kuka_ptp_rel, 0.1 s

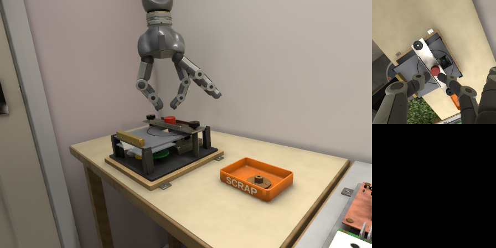R joints -30 18 -40 103 -6 74 13, 566 -20 948, 2 2 -100, 66 -75 0, 16, tips 0 -21 176, 30 125 157, 0 19 178, -30 124 157. Torso joints 625. Camera 138 -383 1028, 79 56 -25, 57 -82 -7

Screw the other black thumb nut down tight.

PTP_REL {A1 2.14, A2 -0.18, A3 1.97, A4 -0.12, A5 -1.03, A6 0.21, A7 -10.16}
GRIP(16.8)
